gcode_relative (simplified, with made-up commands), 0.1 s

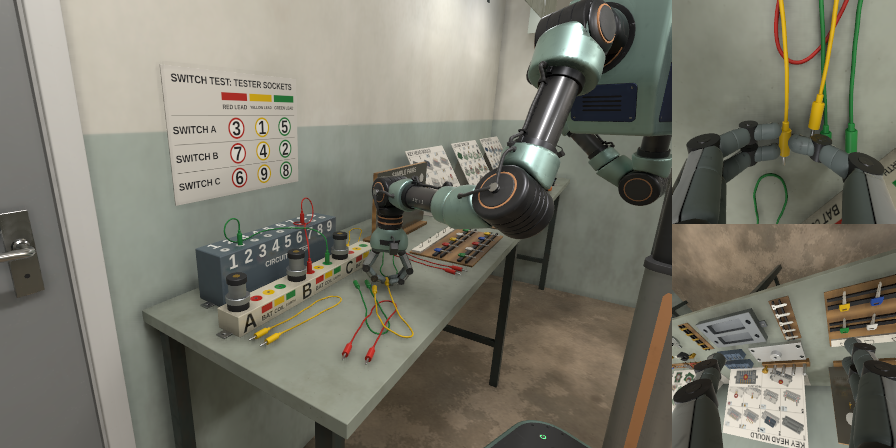R 428 -293 223, 42 -15 -89, -6 98 -19, 126, tips 0 -75 146, 12 74 147, -12 74 147. L 354 388 13, 0 0 -100, 59 80 0, 6, tips 0 13 129, 12 -10 131, -12 -11 130. Base. Camera -305 993 420, 79 -54 -28, -56 -83 1

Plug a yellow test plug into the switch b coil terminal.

T2 G91 G1 X0.5 Y-0.4 Z5.1 A0.0 B0.0 C0.0 S0.0
